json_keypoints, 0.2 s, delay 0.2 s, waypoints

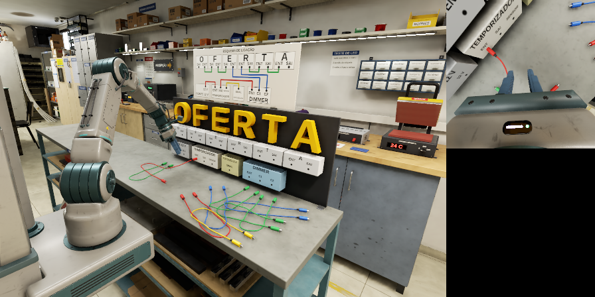R 585 254 983, 31 -30 -90, -71 -71 -1, 30. Base. Camera -177 -680 1363, 73 61 -29, 65 -76 2
{"arm": {"points": [547.7, 290.1, 1091.5, 602.5, 271.5, 983.4, 567.2, 236.3, 983.1]}, "base": [0.0, 0.0, 0.000]}

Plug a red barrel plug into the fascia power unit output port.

{"arm": {"points": [517.2, 296.2, 1088.2, 563.7, 262.2, 980.1, 519.9, 238.5, 980.1]}, "base": [-0.1, 0.0, 0.000]}
